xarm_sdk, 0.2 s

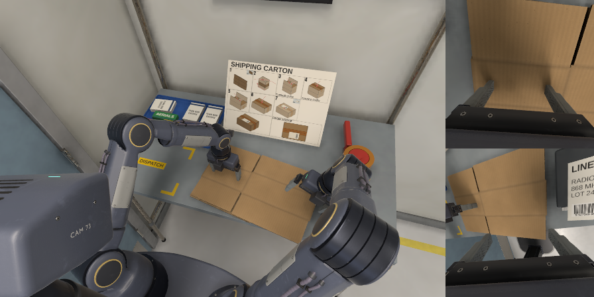R 430 -269 1022, 7 37 -93, -18 -91 -38, 110. L 535 35 882, 0 -3 -100, -16 -99 3, 99. Base. Camera -8 -233 1832, 55 27 -79, 31 -94 -10
right.set_servo_cartesian([430.0, -268.6, 1021.8, -157.8, 0.3, -11.2])
right.set_gripper_position(850)
left.set_servo_cartesian([535.0, 35.4, 882.5, 178.2, -0.2, -9.4])
left.set_gripper_position(763)
base.move(0.0, 0.0, 0.0)

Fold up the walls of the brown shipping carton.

right.set_servo_cartesian([430.2, -268.7, 1021.4, -157.7, 0.4, -11.2])
left.set_servo_cartesian([521.6, 41.1, 876.8, 178.3, -0.1, -9.9])
left.set_gripper_position(765)
base.move(0.0, 0.1, 0.0)
